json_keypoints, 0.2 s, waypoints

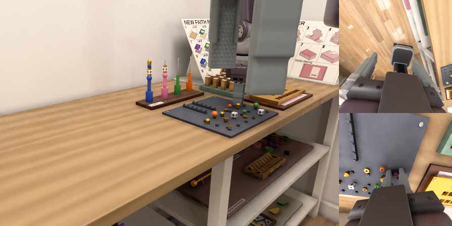R 202 -446 17, 0 0 -100, -52 -85 0, 20. L 470 197 254, 0 0 -100, 0 -100 0, 94. Base. Camera 576 457 303, -15 -93 -33, -99 15 3
{"right": {"points": [202.3, -446.1, 136.9, 213.0, -428.6, 17.0, 191.9, -462.8, 16.8]}, "left": {"points": [470.1, 197.2, 374.2, 469.9, 140.3, 254.1, 469.9, 254.3, 254.2]}, "base": [0.0, 0.0, 0.000]}

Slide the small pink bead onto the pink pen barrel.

{"right": {"points": [202.4, -446.1, 133.7, 213.2, -428.7, 13.8, 192.1, -462.9, 13.6]}, "left": {"points": [469.9, 197.5, 374.2, 469.8, 140.5, 254.2, 469.8, 254.5, 254.2]}, "base": [0.0, 0.1, 0.000]}
